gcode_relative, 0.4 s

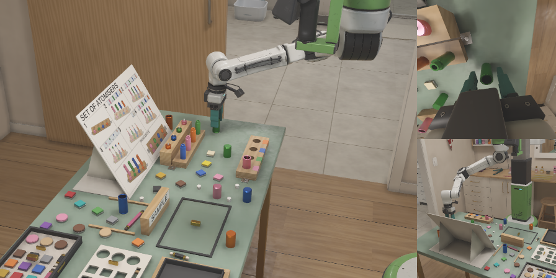R 799 -225 847, 0 0 -100, 7 -100 0, 46. Base. Camera 258 1530 1804, 27 -83 -49, -95 -32 2

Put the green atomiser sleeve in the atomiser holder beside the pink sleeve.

G91 G1 X0.3 Y-0.2 Z0.0 A0.0 B0.0 C0.0 S4.7
